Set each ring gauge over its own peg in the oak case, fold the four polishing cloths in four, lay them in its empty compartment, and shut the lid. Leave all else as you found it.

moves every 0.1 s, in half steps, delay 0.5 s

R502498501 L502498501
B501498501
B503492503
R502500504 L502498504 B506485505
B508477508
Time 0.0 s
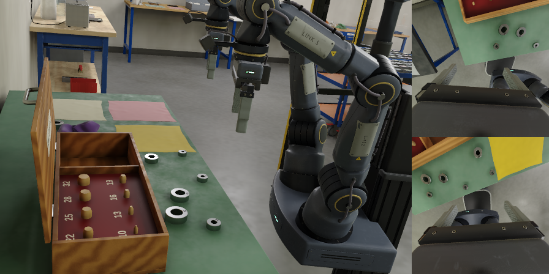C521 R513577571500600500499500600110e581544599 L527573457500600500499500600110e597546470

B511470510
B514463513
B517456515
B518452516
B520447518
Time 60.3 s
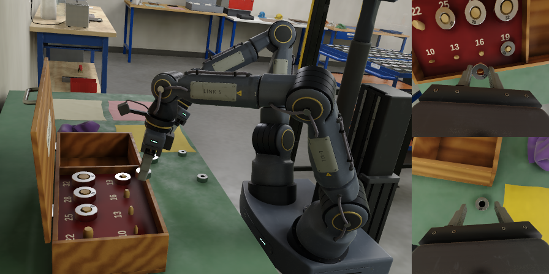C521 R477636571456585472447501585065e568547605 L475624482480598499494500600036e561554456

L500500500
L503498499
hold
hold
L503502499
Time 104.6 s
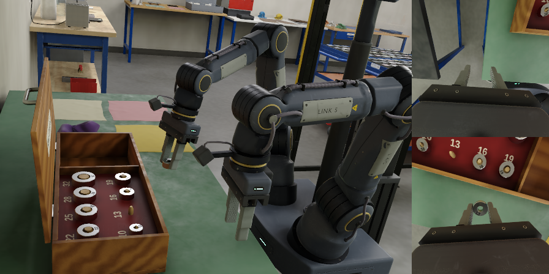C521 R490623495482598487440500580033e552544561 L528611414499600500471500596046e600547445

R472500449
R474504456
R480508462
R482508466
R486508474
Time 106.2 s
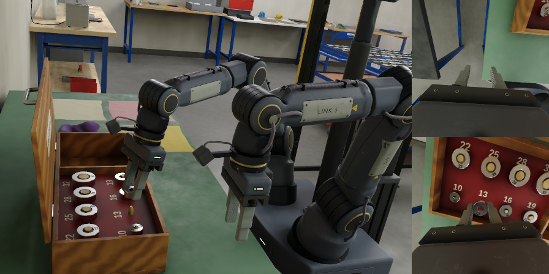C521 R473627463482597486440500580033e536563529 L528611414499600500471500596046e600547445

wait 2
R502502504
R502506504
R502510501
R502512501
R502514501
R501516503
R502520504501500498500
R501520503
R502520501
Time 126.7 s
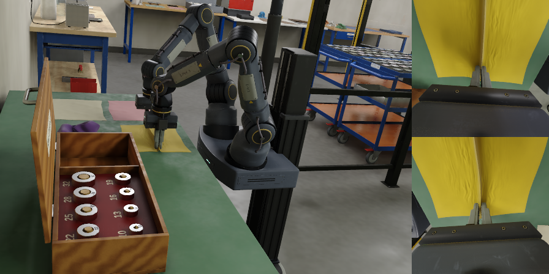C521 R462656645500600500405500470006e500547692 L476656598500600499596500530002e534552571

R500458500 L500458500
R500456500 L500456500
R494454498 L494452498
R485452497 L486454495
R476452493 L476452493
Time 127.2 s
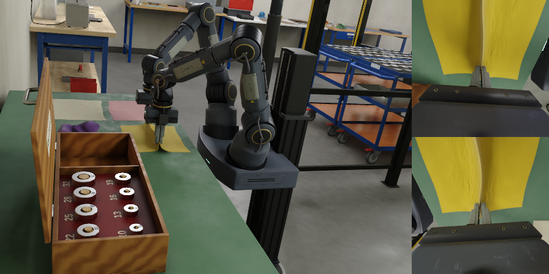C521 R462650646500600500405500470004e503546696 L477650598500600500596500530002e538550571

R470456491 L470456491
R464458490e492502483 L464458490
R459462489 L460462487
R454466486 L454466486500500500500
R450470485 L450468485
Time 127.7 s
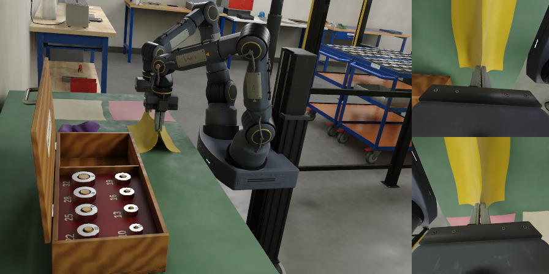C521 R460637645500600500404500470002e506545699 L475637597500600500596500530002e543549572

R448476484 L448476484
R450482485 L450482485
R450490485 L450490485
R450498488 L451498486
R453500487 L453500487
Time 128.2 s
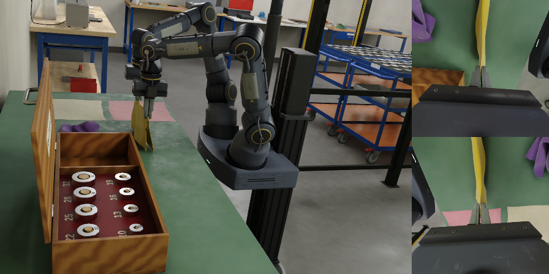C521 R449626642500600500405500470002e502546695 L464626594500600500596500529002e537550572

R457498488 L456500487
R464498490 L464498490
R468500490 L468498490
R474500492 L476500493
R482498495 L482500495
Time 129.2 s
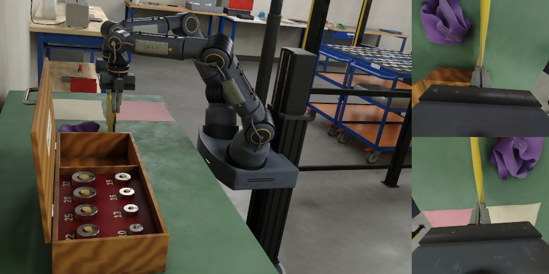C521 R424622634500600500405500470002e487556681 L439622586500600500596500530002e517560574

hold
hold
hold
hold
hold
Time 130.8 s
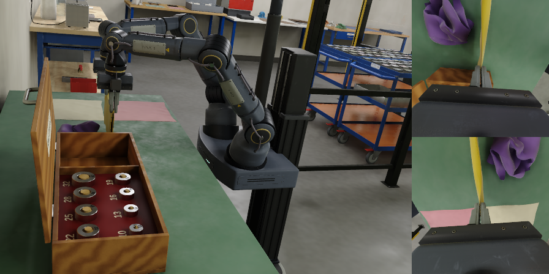C521 R423622634500600500405500470002e486557681 L438622586500600500596500530002e515561574

R524520507497500512500 L524520507497500512500
R523518509495500514500 L526518508495500514500
R523518509495500514500 L524518507495500514500
R525518510496500517500 L523518509496500517500
R526518508495500518500 L524518507495500518500
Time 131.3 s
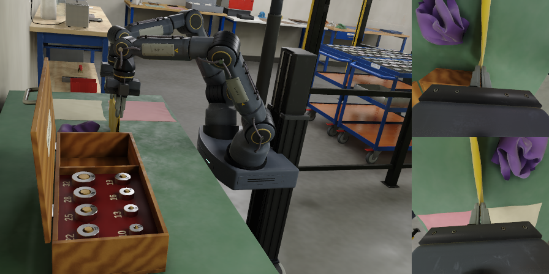C521 R428627635494600498405494470002e491553685 L443627587494600498595506529002e522557573

R524518507495500518500 L526516508495500518500
R524518507495500518500 L523518509495500518500
R524518507495500518500 L523518506495500518500
R523518509495500518500 L524518507495500518500
R523518509495500518500 L526518508493500517500
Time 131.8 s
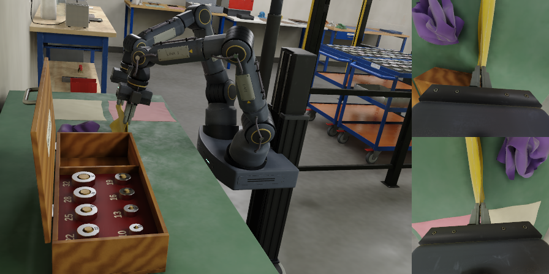C521 R434633637480598494407479471002e498548691 L449633589480598494593521529002e532552572

R523518509495500518500 L524518507493500517500
R524518507495500518500e532492495 L523518509495500518500
R524518507495500518500 L524518507495500518500
R524518507496500517500 L524518507495500518500
R523518509494500515500 L524518507494500515500
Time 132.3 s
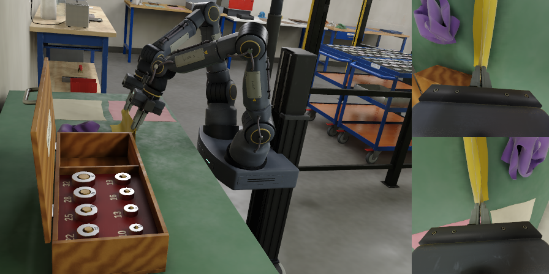C521 R441638639464592489412462472002e507545696 L456638591464592489588538527002e542548573

R523520509495500514500 L524520507495500514500
R524520507497502512500 L523518509497500512500
R524518507497502512500 L523518509498500511500
R524518507498500511500 L524518507498500511500
R524520507497500508500 L524518507497500508500
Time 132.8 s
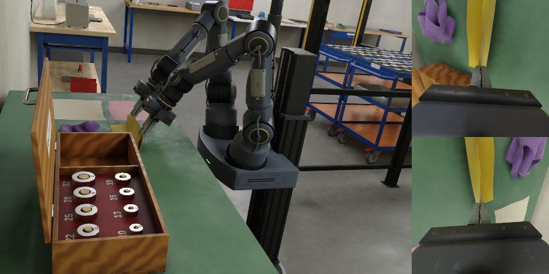C521 R447644641449585484419447475002e515542695 L462644593449584484581554525002e548546576

R522518507499500504500 L522516507498500506500
R522508507499500504500 L522510507
R523502509 L523504506
R517496507e521504497 L517500504
Re491492516 L507498505
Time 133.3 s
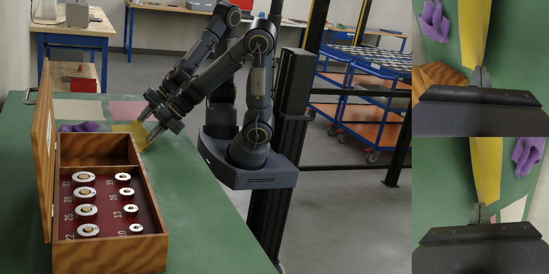C521 R453649643440578481426437477002e527542683 L468649595440578482575563523002e548545578

R501500503e495498507
Re500500500
hold
hold
R500498500500500500510 L500498500500500500510
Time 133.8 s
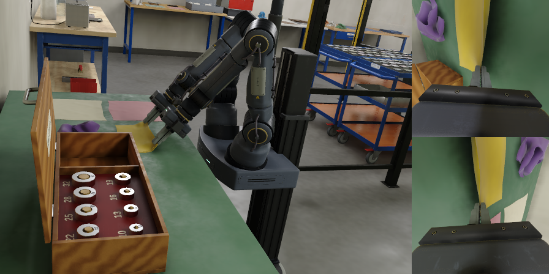C521 R458651644438576481427435477002e545548666 L473651596438577481573564523002e548545578

R502498501500500500509 L500498500500500500509
hold
hold
hold
hold
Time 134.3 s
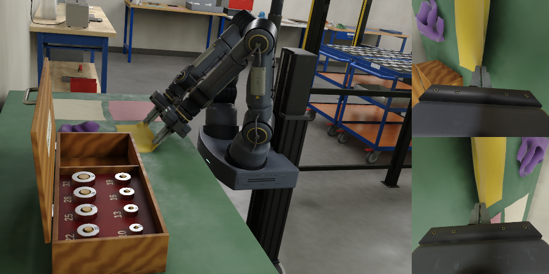C521 R458651645439577481427436477002e545548667 L473651596439577481573564522002e548545578

R502500501500500500511 L502500504499500502511
R505506503501500496500 L505498503499500497500
R511500502503500492500e419462600 L511494505502500494500
R514488505504500491500e402462636 L515492506502498489500
R519482508503500488500e421480626 L520490509503500485500
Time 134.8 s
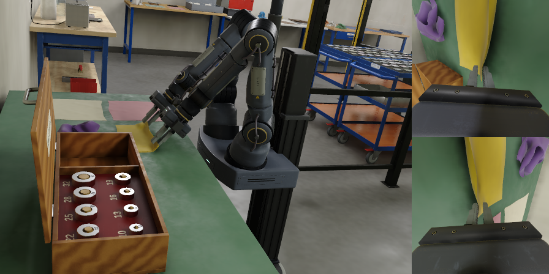C521 R458651645439577481427436477011e544547667 L473651596439577481573564523011e548545578

R525488510504500483500e451494590 L524488507504500483500
R526488508504500483500e468500568 L525488505507500483500
R523484506505500482500 L522484507505500482500
R517478504506500480500 L515478506506500480500
R509470504506500477500 L511470502507500478500
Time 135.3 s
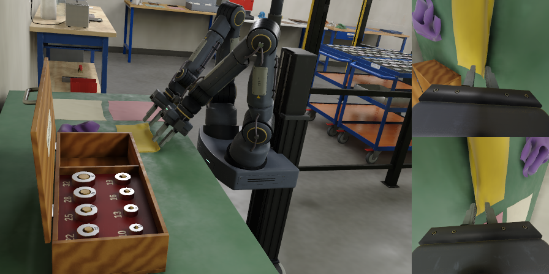C521 R460650645443581483423441476022e531541684 L475650597444581482577559524022e551545578

R505464503506500477500 L506464502506500477500
R501458503507504476500 L499458502507502476500
R497454505508508474500 L491454499508506474500
R494454508506510473500 L488452497508510474500
R492454512505512472503 L483450496506512473503
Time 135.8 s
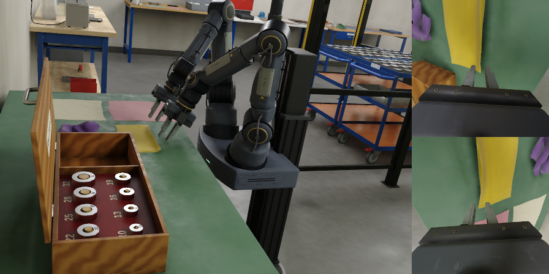C521 R465647647457589487415455474022e522541703 L480646598457589486585545526022e558545576

R488456514504514473500 L477454494505514475500
R487460515501516477504 L473460494506516477504
R486466520499520480500 L472466491504518481500
R486476520499522484500 L471474490503518485500
R484488520498524492500 L465484491501520491500
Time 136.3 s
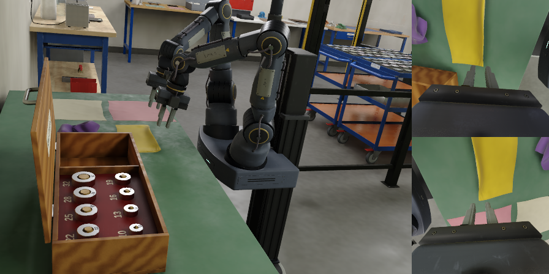C521 R465634648481598495405481477022e519542708 L478633598481598495595520524022e558545575

R483498522497526498504 L465494491499520497503
R481500524496528499500 L465498495500522500500
R483502522497530501500 L462500503502524501500
R483502522496530502500 L459500511502526501500
R485502521496530502505 L457500517502526501504
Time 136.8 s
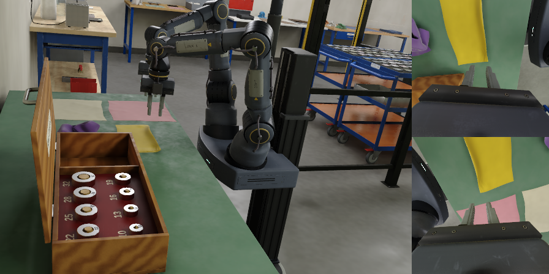C521 R461625653500600496400500495026e516542706 L470624595499600501600501508026e545547575

R485502521496532502500 L460500523502528501500
R485502519496534502500 L461500529502528501500
R489500517496532502500 L463500533500528500500
R491500513496534502504 L464502538500530500504
R493500510496534502500 L468502543502528501500
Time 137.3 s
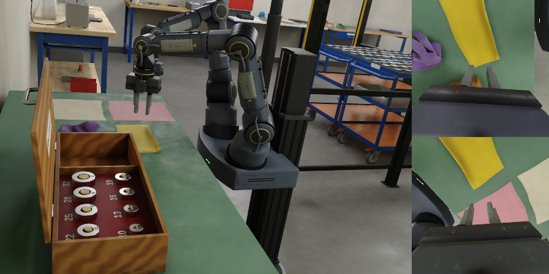C521 R455625659499600493402500522035e515543708 L459624596500600502599500485033e535550575

R494500508495532504500 L473500547503528499500
R497500505495532504500 L477500555503530499500
R501500503496532502505 L482502558500530500504
R503498499498530503500 L484500559500530500500
R503498499498530503500 L483500561503528499500
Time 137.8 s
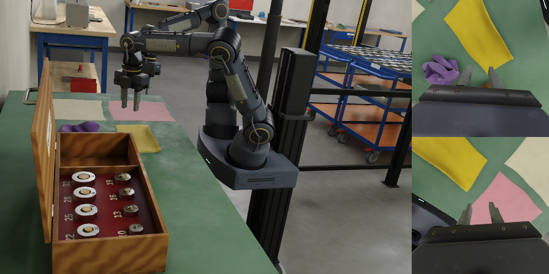C521 R451626663494599490415500552039e516543711 L448624605501600503591500459037e522555578

R503498499498528503500 L483502561503528499500
R502500501498526503503 L484502562500528500504
R502500501498526503500 L485500560500526500500
R503498499498524503500 L484500559503524499500
R503498499499522504500e508498496 L485502558503524499500
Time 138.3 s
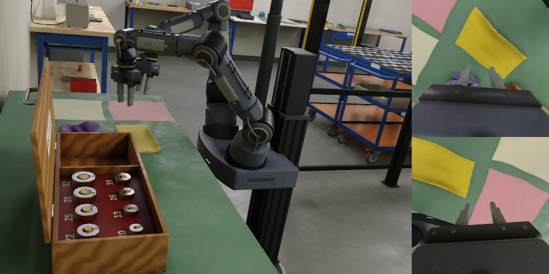C521 R450626664488599489434500575044e518543713 L442625620504600504576500435041e512560584

R503498499499520504500 L487502554500522500500
R504498498499518502500 L487500551500522500500
R503498499499516502503 L488500550500520500503
R500498500499512502500 L488502545500518500500
R503498499499510502500 L489500541501516498504
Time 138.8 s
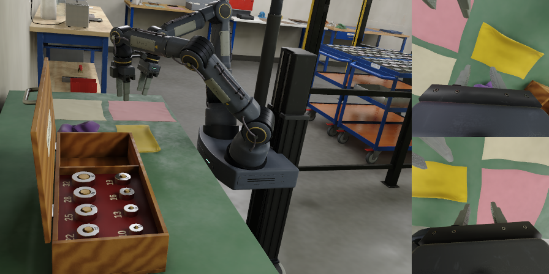C521 R450626664482598491455501589047e520543714 L436625637506600504557500418045e502567595

L491500535501514498500
R501498498502502501500 L494500530502512501500
L495500525502512501500
R503500499500500500500 L495498521500510500500
R503500499 L498500513500506500500
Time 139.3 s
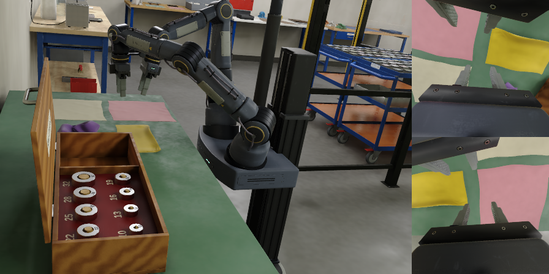C521 R450626664479598493469501595050e521543714 L432626651507600503540500408045e496574607

hold
hold
hold
hold
hold
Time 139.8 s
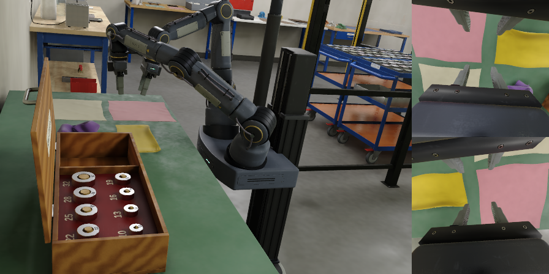C521 R450626664479597493471500596050e521543714 L430626658508600503530500405049e492581618

hold
L504498498
hold
L502498497
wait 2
B500502500
B500510500
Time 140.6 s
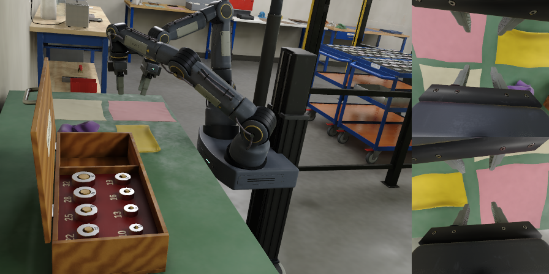C521 R450626664479597493471500596050e521543714 L430626658508600503530500404049e492581618

L504498498 B500524500
B499538500
B499548501
B499555501
B500557501
B500554500
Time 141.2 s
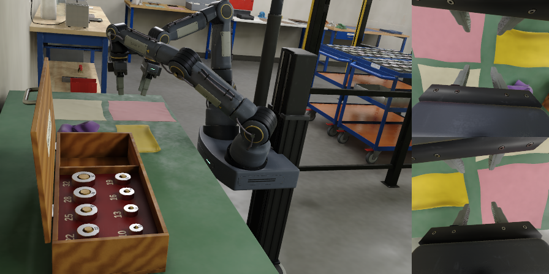C521 R451626662479597493471501596050e522543712 L431626656508600502530500404049e493581616

B499549500
B499539501
B500526501
B500512500
hold
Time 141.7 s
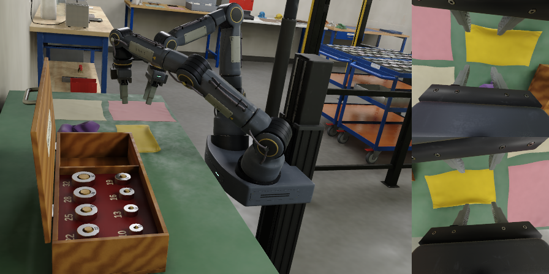C521 R459626637479597493470500595050e530542687 L439626630508600503530500405049e501581591

hold
hold
hold
hold
hold
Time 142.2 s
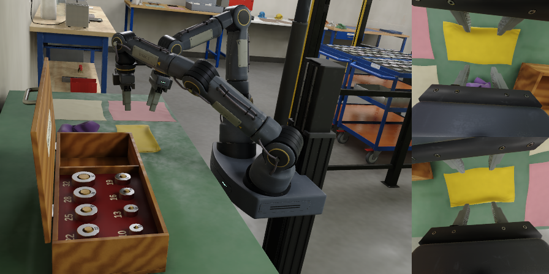C521 R465626619479597493470500595050e535542669 L444626613508600503530501405049e507581573

R501508498 L501508498
R501520498 L501520498
R499530497 L502532497
R499538497 L499538497
R499544497 L498544496
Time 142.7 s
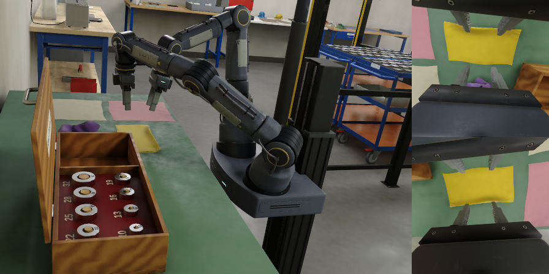C521 R465626620479597493470500595050e535543670 L444626614508600503530500405049e507581574

R498550496 L499552497
R498552496 L501554498
R501552498 L501552498
R503548499 L501548498500502500500
R503540499 L502542497
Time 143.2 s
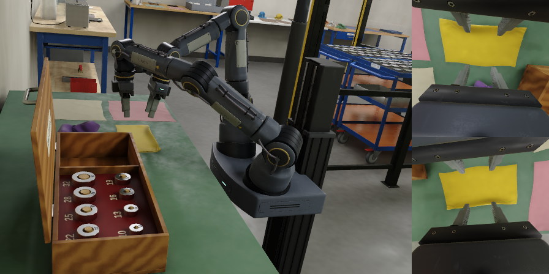C521 R464633620479597493470500595050e533542666 L444633613508600503530500405049e506582571

R501532498 L502534497500500500500
R503526499 L501526498
R503516499 L503516499
R503510499 L503510499
R503508499 L503508499
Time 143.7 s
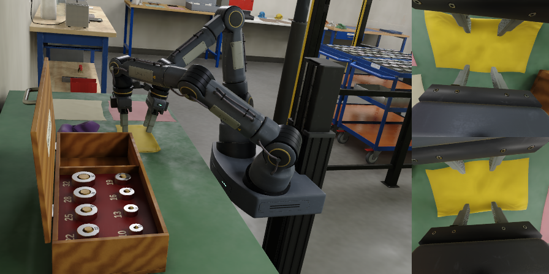C521 R463648619479597493470500596050e528542657 L443648613508600503529500404049e504584569

R503508499 L503508499
R503506499 L501504498
L501502498
hold
R503504502
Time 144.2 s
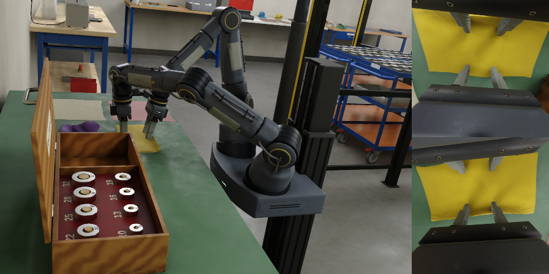C521 R463654619479597493470500596050e525543653 L443655613508600503529500404049e503586568

hold
hold
hold
R503502499500500500495 L503502499500500500496
hold
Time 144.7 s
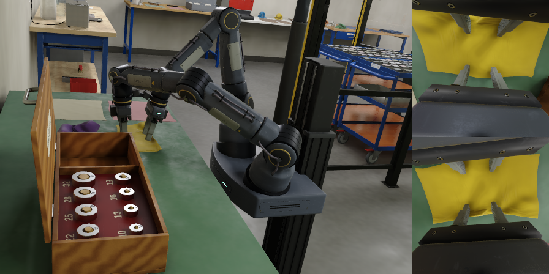C521 R463655619478597493470500595050e524543652 L443655613508600503529500404049e503587568

R503502502500500500495
hold
R503502499
hold
R503502499501502498496 L501504498500500500496
hold
R503504499500500500500
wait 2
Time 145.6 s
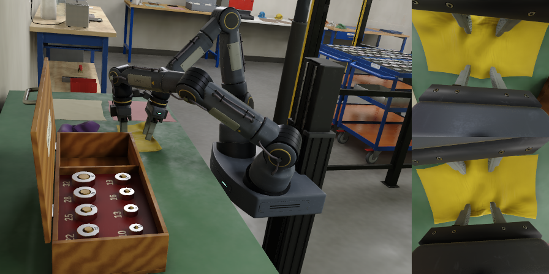C521 R463655619478597493470500595045e524543652 L443655613508600503529500404045e503587568

hold
R504504501500500500495 L502504501500500500495
hold
hold
L501504498
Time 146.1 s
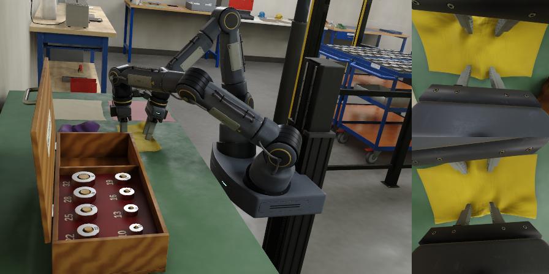C521 R463655619478597493470500596041e524544652 L443655613508600503529500404041e503587568

hold
hold
R502504501501500498496 L501504498500500500497
hold
hold
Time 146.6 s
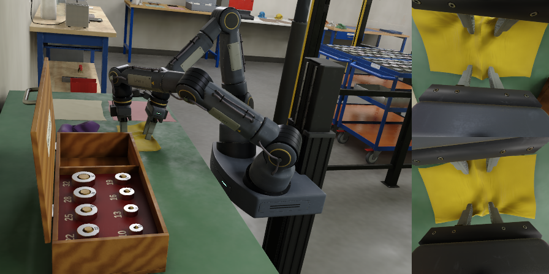C521 R463655619478597493470500596037e524543652 L443655613508600503529500404036e503587568

hold
hold
R504504501
R504504501500500500496 L503504499500500500495
hold
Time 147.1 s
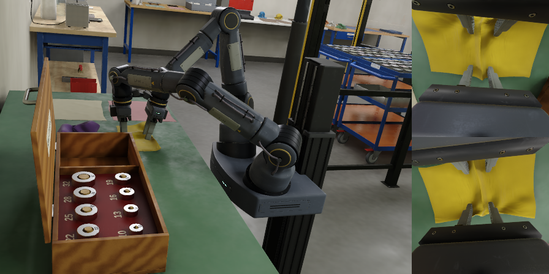C521 R463655619478597493470500596037e524544652 L443655613508600503529500404034e503587568

hold
hold
R504504501500500500495 L501504498500500500496
hold
hold
hold
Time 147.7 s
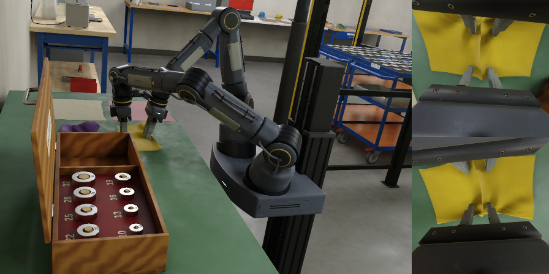C521 R463655619478597493470500596029e524544652 L443655613508600503529500404029e503587568

R503504499501500498496 L501504498500500500496
hold
hold
hold
R504504501500500500496 L501504498500500500495
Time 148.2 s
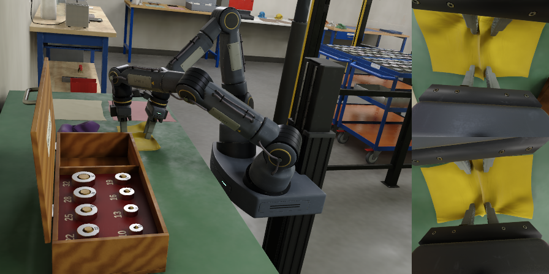C521 R463655619478597493470500596025e524543652 L443655613508600503529500404025e503587568

hold
hold
hold
R502504501501500498495 L501504498500500500496
hold
hold
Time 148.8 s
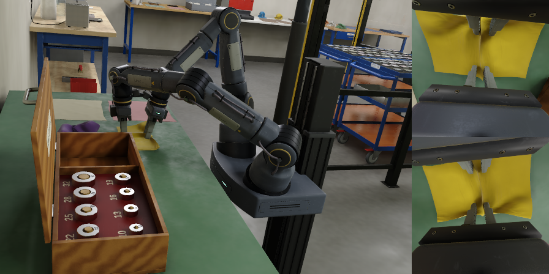C521 R463655619478597493470500595018e524544652 L443655613508600503529500404017e503587568

hold
R504504501500500500493 L503504499499500502493
R504504501500500500493 L503504499499500502493
R504506501 L502504501500500500504
hold
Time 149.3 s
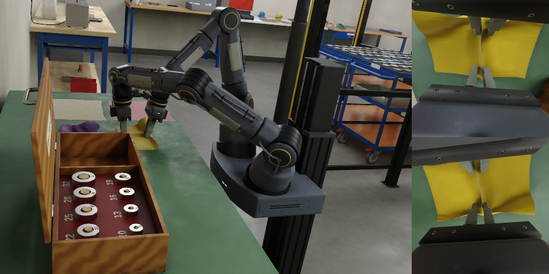C521 R463655619479597493470500595013e524544652 L443655613508600503529501404013e503587567

L502504501500500500495
R504506501500500500490
hold
hold
hold
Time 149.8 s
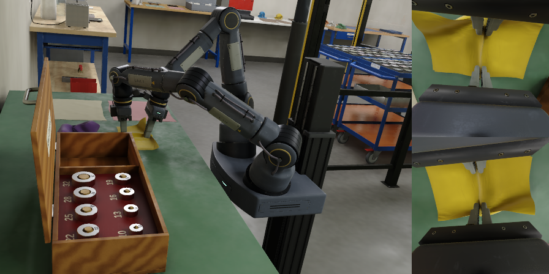C521 R463655619478597493470500595006e524543652 L443655613508600503530500404004e503586567

hold
hold
hold
hold
hold
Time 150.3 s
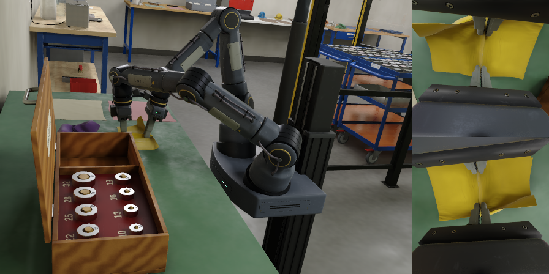C521 R463655619478597492470501595004e524543653 L443655613508600503530500405002e503586568

hold
hold
R505506503 L503502499
R505498503 L503494499
R505490503 L503484499
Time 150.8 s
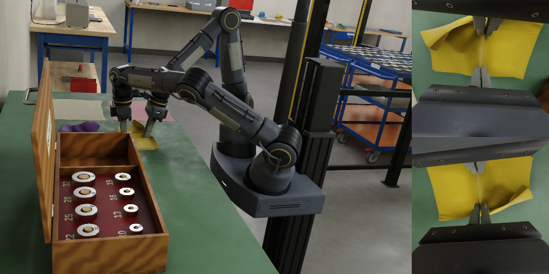C521 R463655619478597492470501595004e524543653 L443655613508600503530500405002e503586568

R503478502503500499500 L502472501
R503468499 L500464500
R503458499 L501458498
R503452499 L503452499
R504448501 L503448499
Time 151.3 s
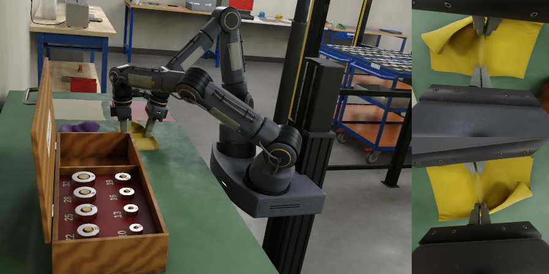C521 R463654619478597492470501595003e525543653 L443655613508600503530500404002e503586567

R503446499 L501448498
R503444499 L501444498
R504446498 L501446498
R504448498 L501448498
R503452499 L501452498
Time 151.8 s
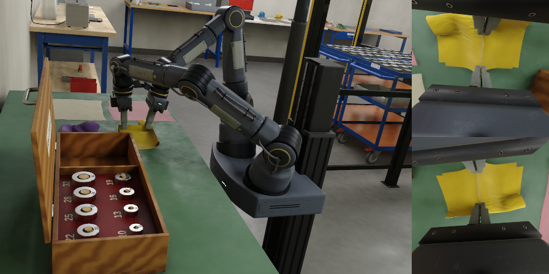C521 R463645619478597493470500595002e529542659 L443645613508600503530500404002e505584569

R503456499 L501458498
R503462499 L502462497
R504472498 L504470498
R504478498 L501480498
R503486499 L501490498
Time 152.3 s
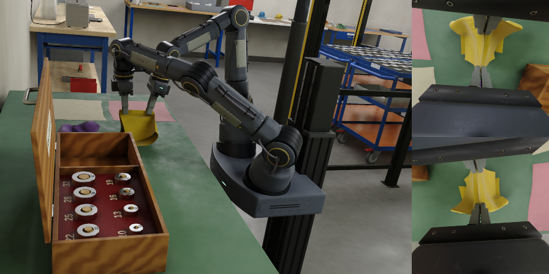C521 R463630619478597493470500595002e534542667 L443631613508600503530501404002e506582573

hold
hold
L503498499500500500500
L503498499
hold
